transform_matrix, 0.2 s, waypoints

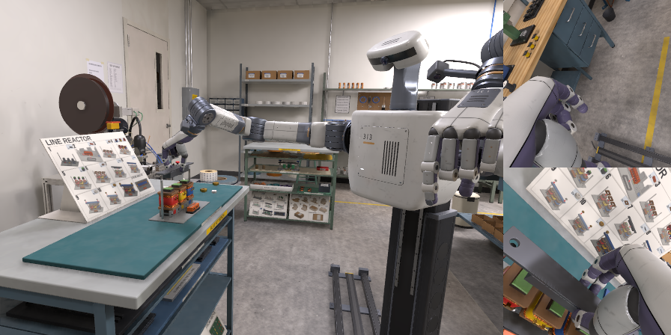R 593 -461 1025, -13 -13 -98, 74 -67 -1, 22, tips 14 29 124, 23 66 125, 5 66 125, -10 43 55, -22 42 51. L 471 370 1124, 0 0 -100, -100 0 0, 45, tips 15 -6 124, 15 -88 126, 7 -44 74, -10 -40 66, -21 -39 60. Base. Camera 905 588 1223, -50 -85 -18, -87 50 2
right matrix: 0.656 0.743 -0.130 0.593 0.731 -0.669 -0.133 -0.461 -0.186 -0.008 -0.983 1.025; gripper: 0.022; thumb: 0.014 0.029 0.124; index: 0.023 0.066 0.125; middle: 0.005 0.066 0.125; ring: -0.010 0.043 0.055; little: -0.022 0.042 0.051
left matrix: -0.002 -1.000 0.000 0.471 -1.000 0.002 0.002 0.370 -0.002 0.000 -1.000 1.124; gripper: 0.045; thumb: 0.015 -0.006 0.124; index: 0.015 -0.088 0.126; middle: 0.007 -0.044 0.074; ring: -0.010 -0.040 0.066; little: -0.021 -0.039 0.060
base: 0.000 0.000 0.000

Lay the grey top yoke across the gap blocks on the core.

right matrix: 0.659 0.740 -0.135 0.593 0.728 -0.672 -0.134 -0.460 -0.190 -0.010 -0.982 1.021; gripper: 0.007; thumb: 0.017 0.065 0.107; index: 0.021 0.047 0.119; middle: 0.005 0.047 0.117; little: -0.022 0.042 0.050
left matrix: -0.002 -1.000 0.001 0.470 -1.000 0.002 0.002 0.370 -0.002 -0.001 -1.000 1.124; little: -0.021 -0.039 0.059
